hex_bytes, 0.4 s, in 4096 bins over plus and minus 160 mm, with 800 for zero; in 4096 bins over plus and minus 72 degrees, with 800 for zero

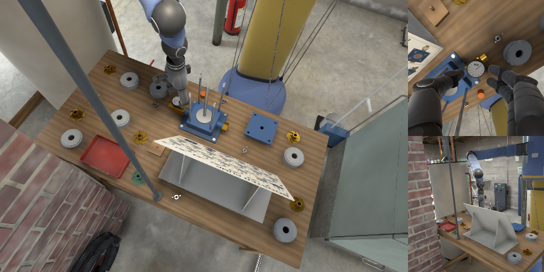R -56 785 528, 0 100 0, -42 0 91, 50, tips 0 -37 177, 15 35 178, -15 35 178. Base. Camera 900, 5 91 42, 100 -6 0

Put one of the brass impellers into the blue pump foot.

8047FC7DB800800800ABC800800800800800800800800800800800800
